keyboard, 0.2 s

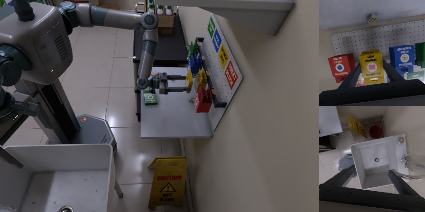R -349 568 286, 0 100 0, -29 0 -96, 128. L 214 779 797, 100 0 6, -6 0 100, 78. Base. Camera 974, 5 78 62, 100 -7 0

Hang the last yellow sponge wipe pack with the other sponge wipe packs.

L> d16 w1 x3
